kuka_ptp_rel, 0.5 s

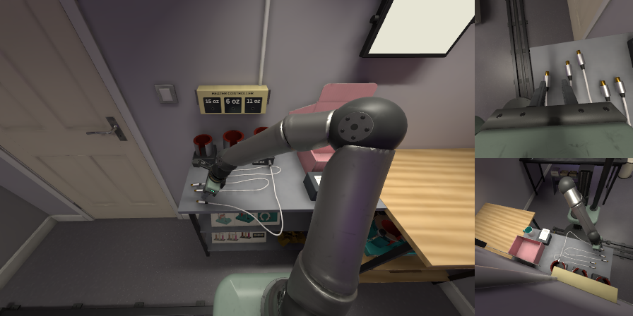R joints 26 29 62 125 -4 24 -54, 409 280 910, 5 48 -88, 100 -7 2, 30. Torso joints 454. Base. Head -1 43. Camera 15 149 1471, 73 -1 -68, -1 -100 0

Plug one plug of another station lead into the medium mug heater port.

PTP_REL {A1 4.02, A2 4.48, A3 -1.17, A4 -11.09, A5 -2.47, A6 5.70, A7 -5.66}
